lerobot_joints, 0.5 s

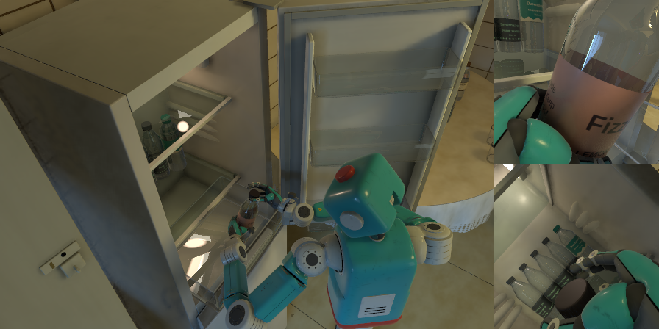R joints 70 -13 -92 81 -43 -39 -152, 292 273 1267, -10 96 28, 99 11 -2, 45, tips 9 4 82, 16 58 82, 4 58 82, -7 27 43, -14 25 39. L joints -45 46 37 120 84 -17 34, 290 300 1133, 61 -63 -48, -77 -62 -18, 46, tips 8 -3 82, 13 -61 84, 2 -57 84, -9 -60 81, -19 -61 72. Torso joints 554. Camera -506 291 2143, 73 -1 -69, -8 -99 -7
{"right_j1.pos": 69.6, "right_j2.pos": -13.4, "right_j3.pos": -92.4, "right_j4.pos": 80.6, "right_j5.pos": -42.5, "right_j6.pos": -38.7, "right_j7.pos": -152.0, "right_grip.pos": 70, "right_thumb_x.pos": 9.4, "right_thumb_y.pos": 3.7, "right_thumb_z.pos": 82.2, "right_index_x.pos": 15.6, "right_index_y.pos": 58.2, "right_index_z.pos": 82.5, "right_middle_x.pos": 3.8, "right_middle_y.pos": 58.1, "right_middle_z.pos": 82.3, "right_ring_x.pos": -6.6, "right_ring_y.pos": 26.8, "right_ring_z.pos": 43.5, "right_little_x.pos": -13.8, "right_little_y.pos": 25.5, "right_little_z.pos": 39.2, "left_j1.pos": -45.5, "left_j2.pos": 45.8, "left_j3.pos": 36.7, "left_j4.pos": 119.5, "left_j5.pos": 84.2, "left_j6.pos": -17.0, "left_j7.pos": 33.9, "left_grip.pos": 73, "left_thumb_x.pos": 8.1, "left_thumb_y.pos": -3.0, "left_thumb_z.pos": 81.9, "left_index_x.pos": 13.1, "left_index_y.pos": -60.5, "left_index_z.pos": 83.7, "left_middle_x.pos": 2.4, "left_middle_y.pos": -57.5, "left_middle_z.pos": 83.8, "left_ring_x.pos": -8.7, "left_ring_y.pos": -59.6, "left_ring_z.pos": 80.6, "left_little_x.pos": -18.9, "left_little_y.pos": -60.6, "left_little_z.pos": 71.5, "t1.pos": 553.7}

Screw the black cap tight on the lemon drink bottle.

{"right_j1.pos": 67.8, "right_j2.pos": -12.1, "right_j3.pos": -89.2, "right_j4.pos": 75.5, "right_j5.pos": -60.2, "right_j6.pos": -24.7, "right_j7.pos": -137.5, "right_grip.pos": 71, "right_thumb_x.pos": 9.5, "right_thumb_y.pos": 3.8, "right_thumb_z.pos": 82.2, "right_index_x.pos": 15.8, "right_index_y.pos": 58.6, "right_index_z.pos": 82.2, "right_middle_x.pos": 3.8, "right_middle_y.pos": 58.7, "right_middle_z.pos": 82.3, "right_ring_x.pos": -6.6, "right_ring_y.pos": 26.9, "right_ring_z.pos": 43.7, "right_little_x.pos": -14.0, "right_little_y.pos": 25.9, "right_little_z.pos": 38.7, "left_j1.pos": -20.7, "left_j2.pos": 60.6, "left_j3.pos": 26.0, "left_j4.pos": 88.0, "left_j5.pos": 126.1, "left_j6.pos": -64.3, "left_j7.pos": -6.8, "left_grip.pos": 49, "left_thumb_x.pos": 11.8, "left_thumb_y.pos": -48.7, "left_thumb_z.pos": 65.5, "left_index_x.pos": 13.2, "left_index_y.pos": -46.3, "left_index_z.pos": 84.4, "left_middle_x.pos": 2.8, "left_middle_y.pos": -39.6, "left_middle_z.pos": 79.1, "left_ring_x.pos": -8.0, "left_ring_y.pos": -50.1, "left_ring_z.pos": 80.3, "left_little_x.pos": -17.1, "left_little_y.pos": -56.3, "left_little_z.pos": 72.6, "t1.pos": 554.7}
